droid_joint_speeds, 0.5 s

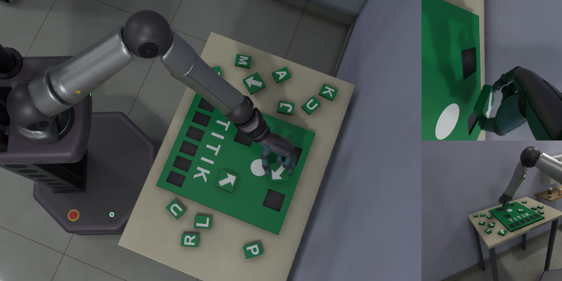R joints -18 61 -23 87 80 -24 -92, 676 -123 64, 3 -74 -68, 100 3 1, 31, tips 15 14 124, 15 76 125, 6 45 63, -10 43 56, -22 42 51. Torso joints 706. Base. Camera 479 -350 1395, 0 23 -97, 100 -2 0

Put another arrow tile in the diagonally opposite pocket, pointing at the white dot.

[0.13, 0.40, 0.46, -1.02, 0.93, -0.99, -0.79, 0.83, 0.000, 0.000, 0.000, 0.000, 0.000, 0.000, 0.000, 0.000, 0.000, 0.000, 0.000, 0.000, 0.000, 0.000, 0.000, -0.001, 0.000, 0.000, 0.000]
